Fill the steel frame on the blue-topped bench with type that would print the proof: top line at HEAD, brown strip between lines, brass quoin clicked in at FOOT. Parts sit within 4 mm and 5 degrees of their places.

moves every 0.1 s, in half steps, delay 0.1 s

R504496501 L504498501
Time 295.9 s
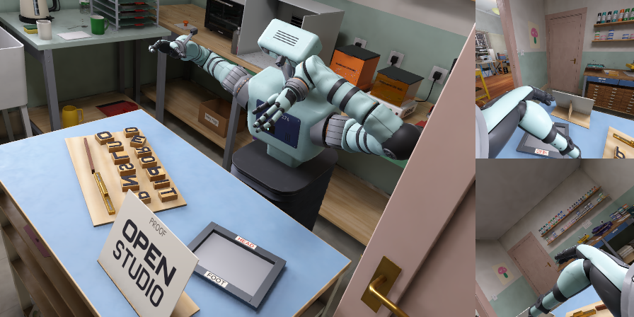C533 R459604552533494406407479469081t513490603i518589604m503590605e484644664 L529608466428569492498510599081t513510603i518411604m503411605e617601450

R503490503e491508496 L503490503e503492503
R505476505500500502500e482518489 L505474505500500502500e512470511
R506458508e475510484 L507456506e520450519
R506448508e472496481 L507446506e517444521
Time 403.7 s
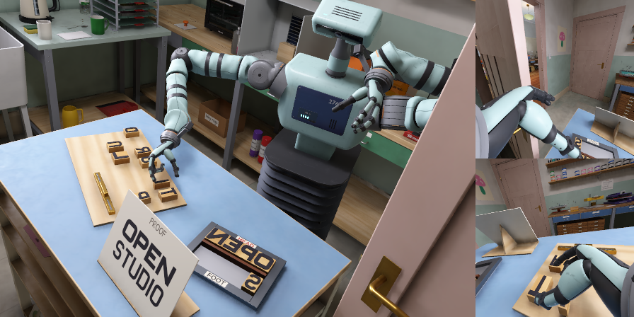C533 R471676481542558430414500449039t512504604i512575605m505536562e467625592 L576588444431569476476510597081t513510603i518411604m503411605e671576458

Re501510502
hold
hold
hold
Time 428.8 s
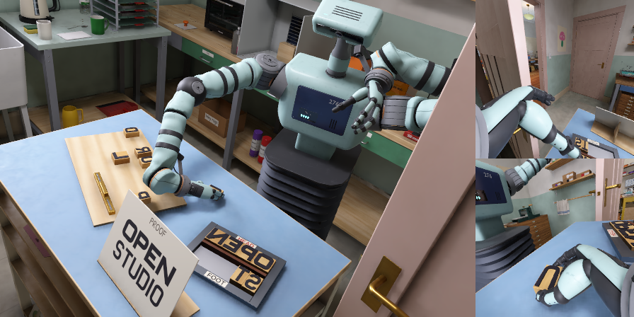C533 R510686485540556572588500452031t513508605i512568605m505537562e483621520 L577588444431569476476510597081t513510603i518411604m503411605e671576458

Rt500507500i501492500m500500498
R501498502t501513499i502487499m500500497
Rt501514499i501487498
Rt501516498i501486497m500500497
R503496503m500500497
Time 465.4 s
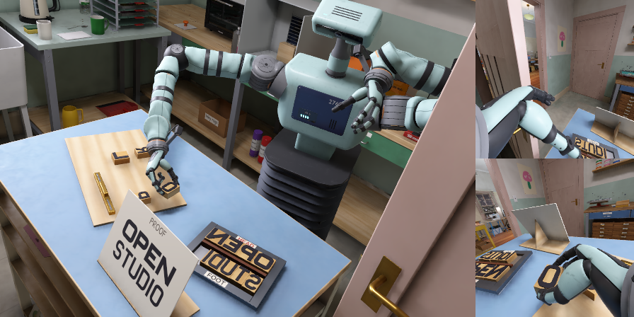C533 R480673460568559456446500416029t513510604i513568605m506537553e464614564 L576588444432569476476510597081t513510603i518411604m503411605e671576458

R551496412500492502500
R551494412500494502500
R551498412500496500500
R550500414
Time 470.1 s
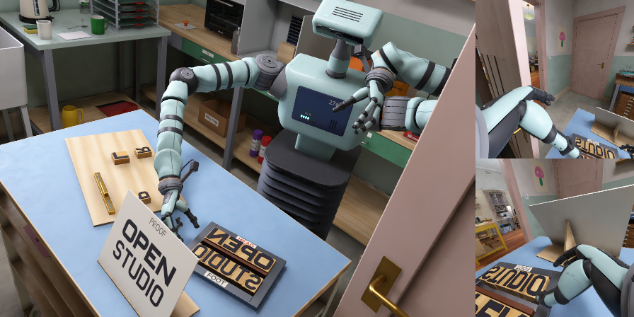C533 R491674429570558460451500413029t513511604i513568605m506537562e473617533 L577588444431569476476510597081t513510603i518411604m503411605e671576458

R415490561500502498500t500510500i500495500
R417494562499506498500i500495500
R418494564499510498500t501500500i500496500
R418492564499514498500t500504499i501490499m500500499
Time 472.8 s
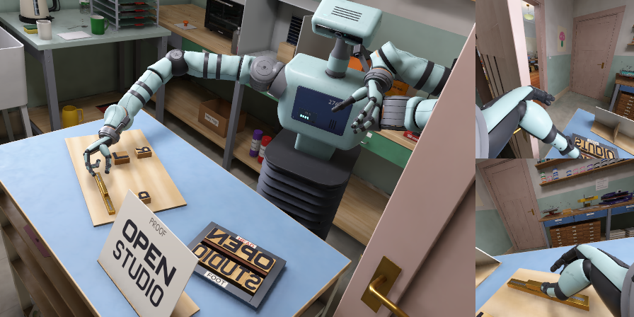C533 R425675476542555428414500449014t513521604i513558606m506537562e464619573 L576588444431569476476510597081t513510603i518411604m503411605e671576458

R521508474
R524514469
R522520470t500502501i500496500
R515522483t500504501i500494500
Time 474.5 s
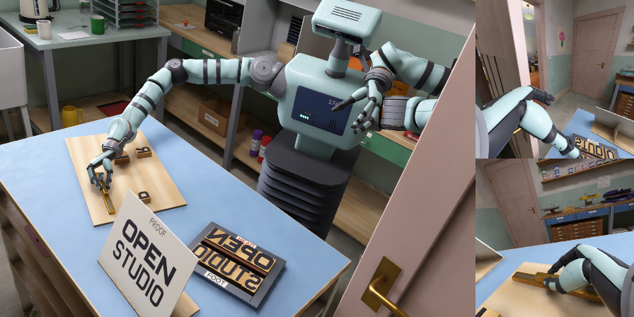C533 R429682469542555428414500449001t513529605i515549606m506537558e464626569 L576588444432569476476510597081t513510603i518411604m503411605e671576458

R506462500
R516446492t502509497i501491497m500500497
R532440479t503510497i502489496
R557454463500498500500t503512496i502488495
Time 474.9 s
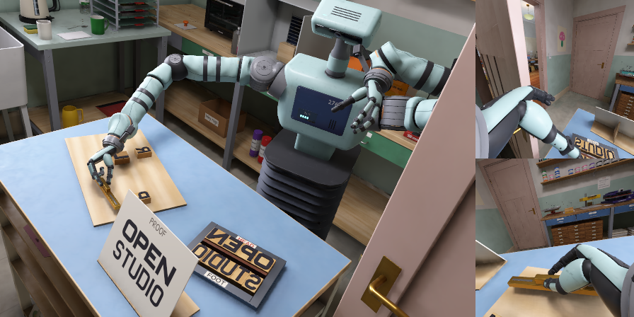C533 R431675467542555428414500450001t511529605i513549606m506537555e464619569 L576588444432569476476510597081t513510603i518411604m503411605e671576458

R578474445t503513496i502487495m500501498
R584488436t503515495i502486495
R586494437498496500500
R585496439498494500500t504515495
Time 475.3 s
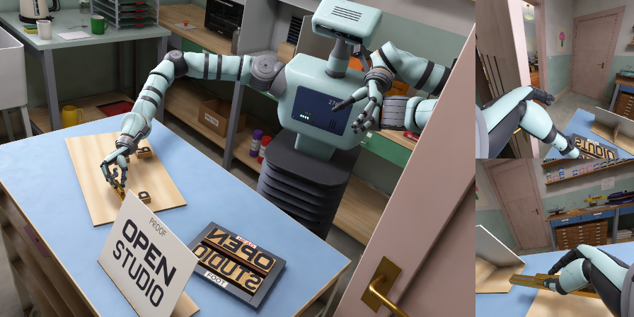C533 R448670454543555428414500449001t512529605i513549606m506538553e464620564 L576588444432569476476510597081t513510603i518411604m503411605e671576458

R585496439500494500500i503485494
R585496439500490500500
R585498439500488500500e515508438
R586498437500486500500e519504431
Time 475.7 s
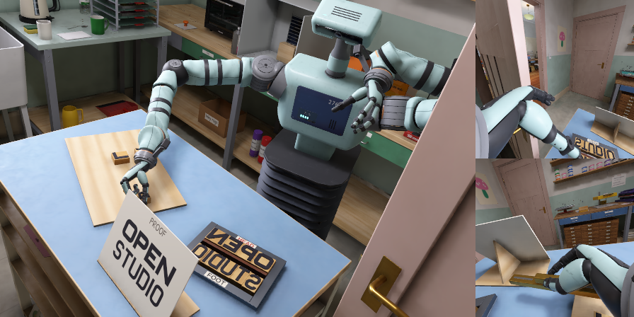C533 R466671440548554431418500443001t513529605i514548606m506538553e466623552 L576588444432569476476510597081t513510603i518411604m503411605e671576458

R584496436500482500500e524502428
R583496438500480500500e529498427
R581496438498478500500e533492424
R583496438498476501500
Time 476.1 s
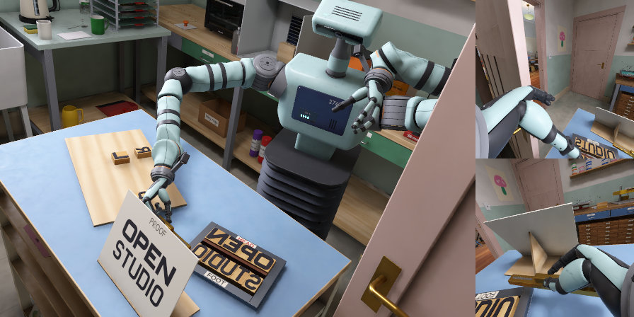C533 R485671426557554439427501432001t513529605i515548606m506538553e472623536 L576588444432569476476510597081t513510603i518411604m503411605e671576458

R583496438500476502500
R581496438500476500500
R579498439500476500500
R571504446500478500500
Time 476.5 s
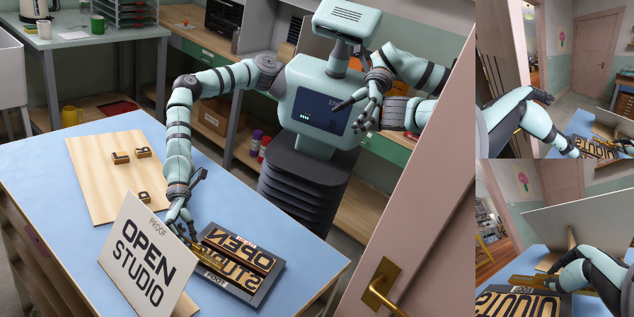C533 R503672411568554450441500419001t513529605i515548606m506538553e485619517 L576588444432569476476510597081t513510603i518411604m503411605e671576458

R561508455500482500500
R540510471500488502500
R519510488
R506508500500498500500
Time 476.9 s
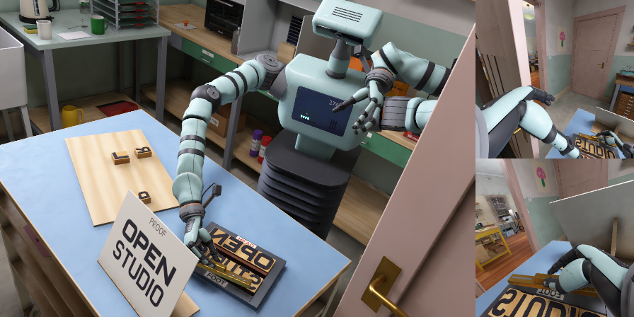C533 R515675402573554459452500412001t513529605i515548606m506538553e497622508 L577588443431569476476510597081t513510603i518411604m503411605e671576458

R501504502
hold
Rt504515495
hold
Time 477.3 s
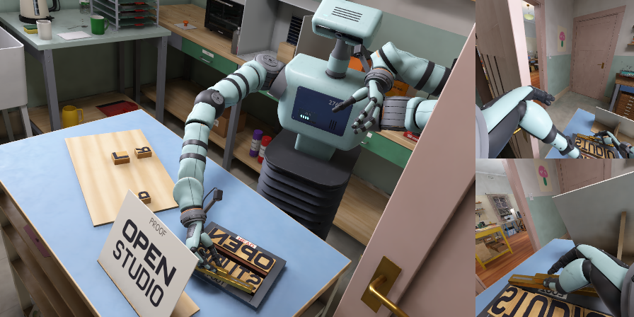C533 R515676402574554460452500412001t513529605i515548606m506538553e498623507 L577588444431569476476510597081t513510603i518411604m503411605e671576458

hold
hold
hold
R499496506
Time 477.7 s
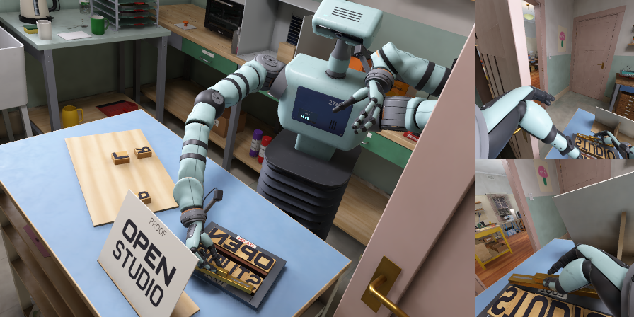C533 R515676402574554460452500412001t513529605i515548606m506538553e498623507 L577588443431569476476510597081t513510603i518411604m503411605e671576458

R498496508
hold
hold
R503502505500506500500
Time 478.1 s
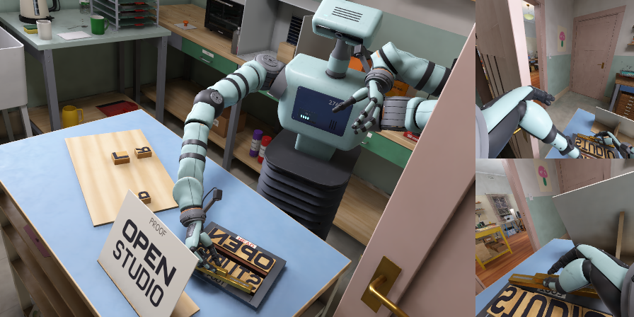C533 R515676402574554460452500412001t513529605i515548606m506538553e497623507 L577588444431569476476510597081t513510603i518411604m503411605e671576458

R503510505500510500500
R506510510500510500500
R509508515500506500500
R510502519498504500500t504515495i501486495
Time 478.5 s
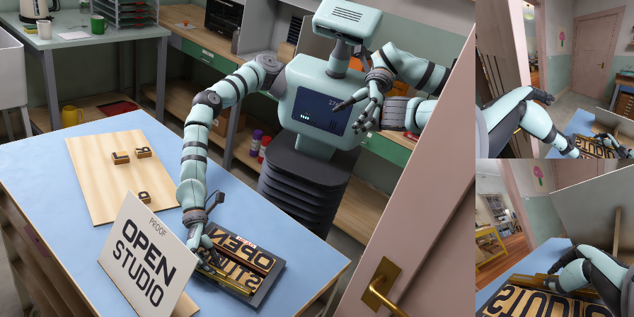C533 R516679403571555456447500415001t513529605i515548606m506538553e495625510 L577588443431569476476510597081t513510603i518411604m503411605e671576458

R511496523
R511496523
R510496517
R506498510502498500500
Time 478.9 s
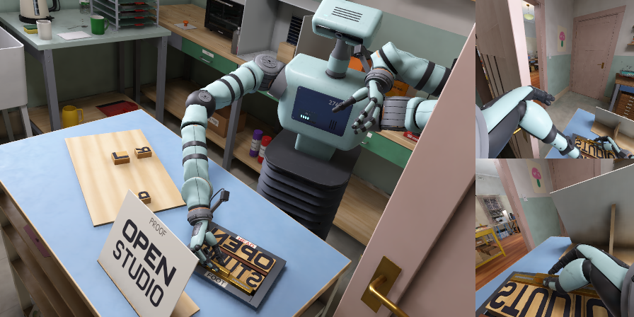C533 R518680407570554454446499416001t514530605i513549606m506538553e490628514 L577588444431569476476510597081t513510603i518411604m503411605e671576458

R501498504503498503500
R500498502503500505500
R501498502
R506496501501500502500
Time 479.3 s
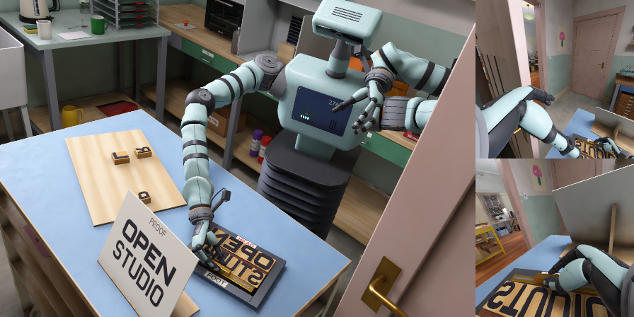C533 R518680407569557456446500416001t514530605i513549606m506538553e491626513 L577588443431569476476510597081t513510603i518411604m503411605e671576458

R506498500
R506498500
R504500501
R501500502499500498500
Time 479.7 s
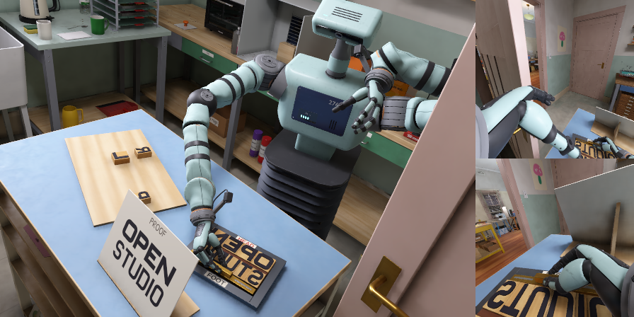C533 R519681406569558456446500416001t514530605i513549606m506538553e492626511 L577588444431569476476510597081t513510603i518411604m503411605e671576458

R501500504497500495500
R500498506
R499500504497500497500t502511496i502489496
R499500504t501504499i501496499
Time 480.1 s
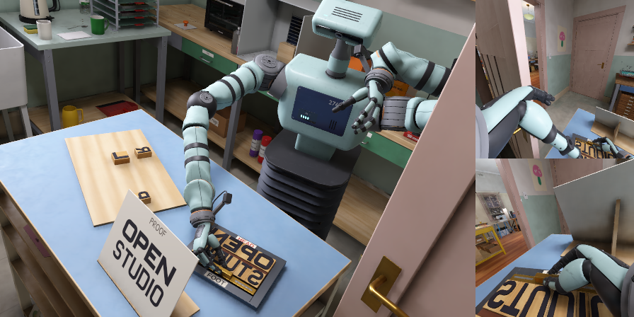C533 R519682406570555455446500416001t514530605i513549606m506538553e492628512 L577588444431569476476510597081t513510603i518411604m503411605e671576458

R501498504t500499500i500501500
Rt500498500i500501500
Rt500497500i500501500
Rt500496500i500502499
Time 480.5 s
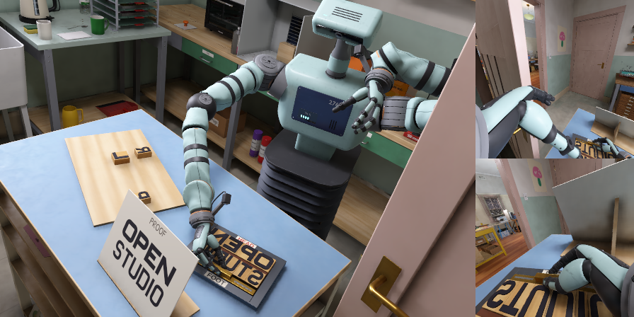C533 R519682406571555455446500416002t514529604i513551607m506538553e492629513 L577588444431569476476510597081t513510603i518411604m503411605e671576458

Rt499494500i499504499
Rt499494500
Rt498493501
Rt498493501
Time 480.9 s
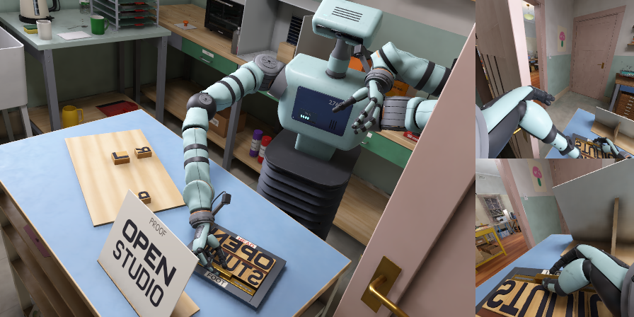C533 R519682406571555455446500416007t515526604i512555606m506538553e492629513 L577588444431569476476510597081t513510603i518411604m503411605e671576458

hold
hold
R501486502501500502500
R501474502503500505500t497492500i500504500m500500502
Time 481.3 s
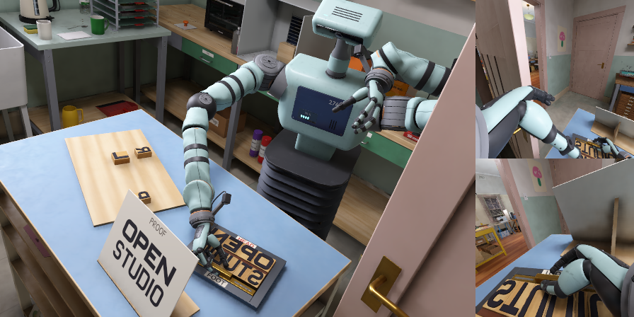C533 R519682406571555455446500416011t515523604i512555606m506538553e492628512 L577588444431569476476510597081t513510603i518411604m503411605e671576458

R503474503507496512500i500506500m500500503
R503480505512494519500t499497500m500498505
R501482504513494522500m500500505
R501484504513494522500t500502500m500500505
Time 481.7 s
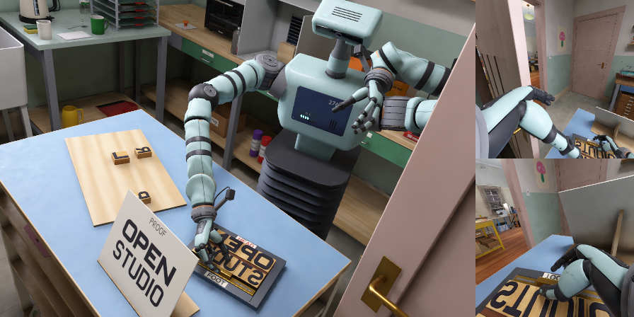C533 R519678407565565461449500414020t512516605i512561606m506537557e495615508 L577588444431569476476510597081t513510603i518411604m503411605e671576458

R501488502510494517500m499500505
R501490502507496512500t500501500i500499500
R499494504
Rm500500501
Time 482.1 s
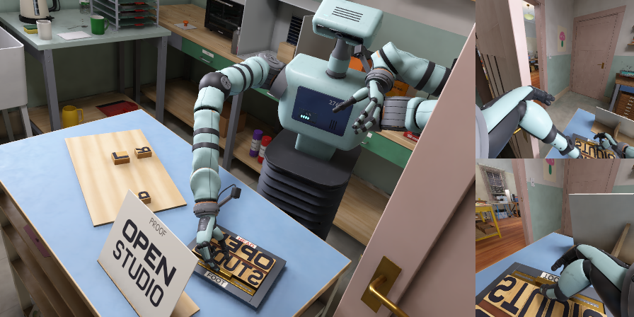C533 R519676407559574468452500412018t513518605i512561606m505536562e501607505 L577588443431569476476510597081t513510603i518411604m503411605e671576458

hold
hold
Ri500501500
Rt513505500i500509500m500500502
Rt533521494i500527496m499510527
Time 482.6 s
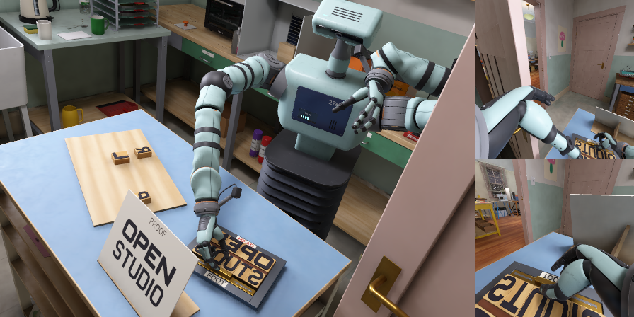C533 R519677407559574468452500412018t513518605i513561606m505536562e501607505 L577588444431569476476510597081t513510603i518411604m503411605e671576458

Rt543538481i506548485m498546543
Rt532551468i506548478m498584525
Rt504553461i508534479m500584497
Rt488538472i506514488
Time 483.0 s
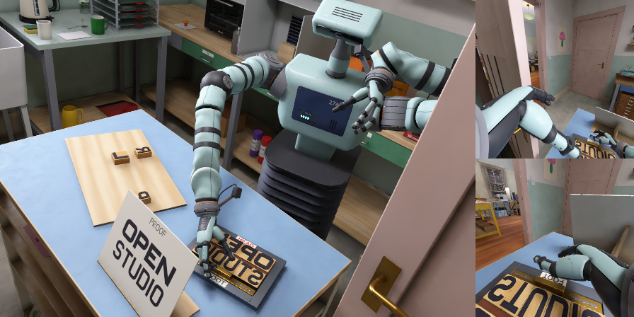C533 R519677407559574468452500412031t560559583i517611591m503595606e501607505 L577588444431569476476510597081t513510603i518411604m503411605e671576458

Rt494517485i504503497m501511493
Rt496504498i499493507m500494504
Rt499489507i493468521m499462517
Rt490477511i492441523m500427500
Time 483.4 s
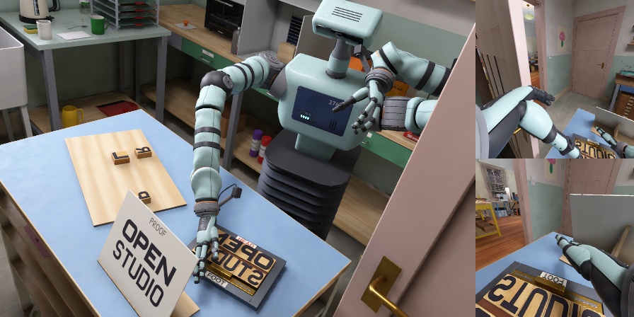C533 R519677407559574468452500412020t551585564i521615587m504620594e501607505 L577588444431569476476510597081t513510603i518411604m503411605e671576458

Rt480466508i495434514m501423470
Rt472463497i499450502m502449461
Rt479472494
Ri501490498
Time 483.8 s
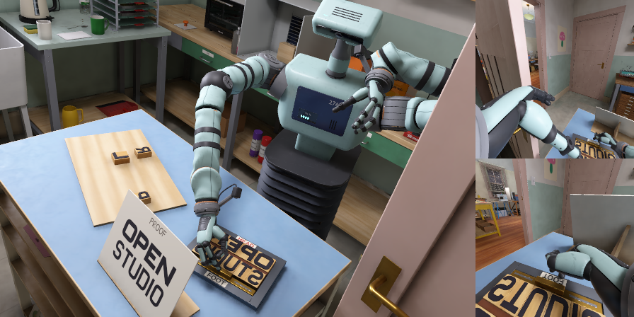C533 R519677407559574468452500412000t527550572i514547606m505538571e501607505 L577588444431569476476510597081t513510603i518411604m503411605e671576458

Rt494495497i501496499m500499495
R501498504t497498499m500500496
R501508502t499498499
R500518502t499498499m500500498
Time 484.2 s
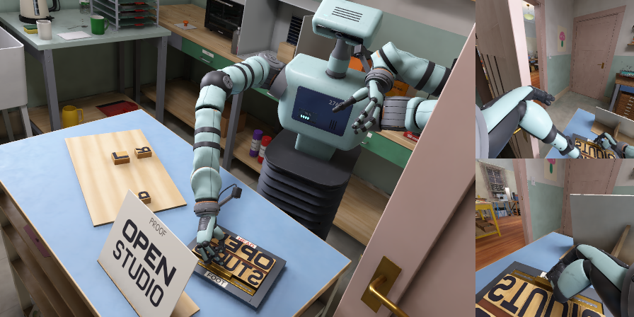C533 R519677407559574468452500412000t519539568i515542605m505537564e501608505 L577588444431569476476510597081t513510603i518411604m503411605e671576458

R500518502t499499500
R501514504
R501506504
hold
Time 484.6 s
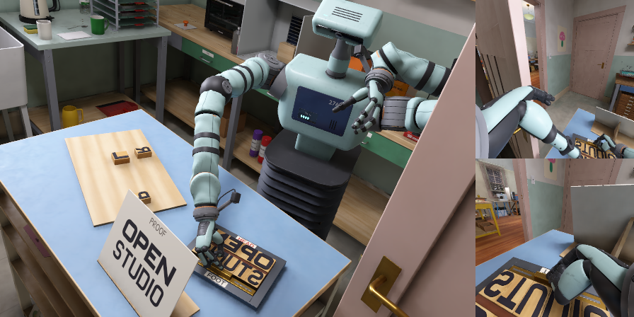C533 R519681407559574468452500412000t518538567i515540605m505537562e501611505 L577588444431569476476510597081t513510603i518411604m503411605e671576458

hold
hold
R501508504i499500500
R501514504
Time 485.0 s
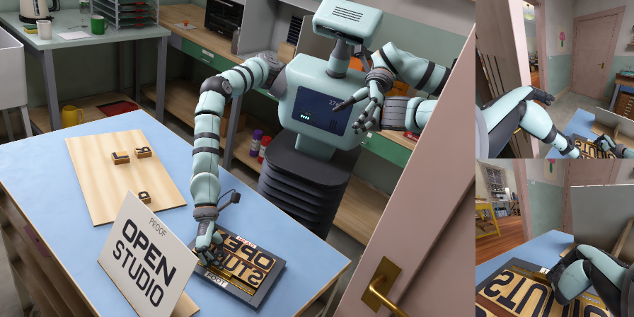C533 R519681407559574467452500412000t518538568i515540605m505537562e501611505 L577588444431569476476510597081t513510603i518411604m503411605e671576458

R503518505
R503524505
hold
hold
